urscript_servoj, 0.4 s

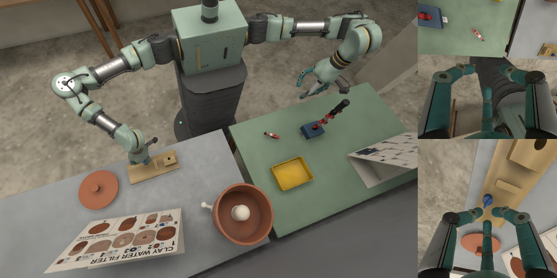R joints 108 75 -129 117 -128 88 -155, 368 -445 84, -2 -13 -99, 99 -11 0, 20, tips 0 -18 147, 16 9 146, -16 9 146. L joints 111 64 -79 110 -106 130 -41, 385 291 375, -4 -25 -97, 66 -74 16, 52, tips 0 34 147, 29 -17 147, -29 -17 146. Torso joints 323. Base. Camera 721 -236 1008, -36 14 -92, 30 95 3
servoj([1.8772, 1.3067, -2.2530, 2.0489, -2.2287, 1.5397, -2.7112]) # right
rq_move(220) # right
set_thumb([0.000, -0.018, 0.147]) # right
set_index([0.016, 0.009, 0.146]) # right
set_middle([-0.016, 0.009, 0.146]) # right
servoj([1.9438, 1.1085, -1.3829, 1.9239, -1.8431, 2.2725, -0.7119]) # left
rq_move(162) # left
set_thumb([0.000, 0.034, 0.147]) # left
set_index([0.029, -0.017, 0.147]) # left
set_middle([-0.029, -0.017, 0.146]) # left
set_torso([0.323])
set_base([0.000, 0.000, 0.0000])

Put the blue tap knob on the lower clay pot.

servoj([1.7735, 1.2756, -2.2559, 2.0256, -2.2498, 1.4337, -2.6438]) # right
rq_move(234) # right
set_thumb([0.000, -0.013, 0.147]) # right
set_index([0.012, 0.007, 0.146]) # right
set_middle([-0.012, 0.007, 0.146]) # right
set_thumb([0.000, 0.034, 0.146]) # left
set_index([0.030, -0.017, 0.147]) # left
set_base([0.000, 0.000, 0.0001])
